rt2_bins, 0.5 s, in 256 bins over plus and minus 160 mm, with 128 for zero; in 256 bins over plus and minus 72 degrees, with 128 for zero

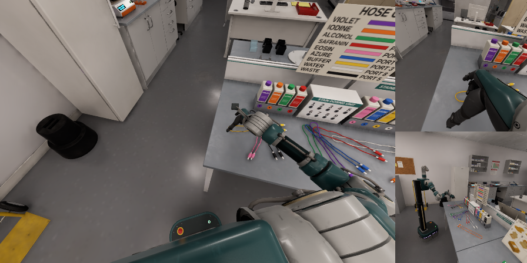R 503 -310 938, 32 33 -89, 72 -70 0, 72, tips 15 -12 123, 15 105 124, 6 43 74, -10 40 66, -21 39 60. Base. Head -15 56. Camera 120 -24 1511, 54 -14 -83, -26 -97 0

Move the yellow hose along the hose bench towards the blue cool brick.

0 127 126 109 121 137 90 125 128 139 129 128 112 124 128 128 128 128 128 128 128 128 128 128 128 128 128 128
